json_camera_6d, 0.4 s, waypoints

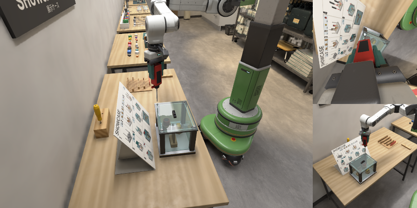R -1 -144 868, 3 80 60, 79 -39 48, 46. Base. Camera 768, -4 -80 -60
{"arm": {"position": [-0.001, -0.144, 0.868], "rotation": [-0.618, -0.458, 0.639, 0.786, -0.389, 0.481], "gripper": 0.046}, "base": [0.000, 0.000, 0.000]}

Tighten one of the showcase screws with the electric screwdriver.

{"arm": {"position": [-0.002, -0.137, 0.873], "rotation": [-0.612, -0.463, 0.641, 0.790, -0.391, 0.472], "gripper": 0.036}, "base": [0.000, 0.000, 0.000]}
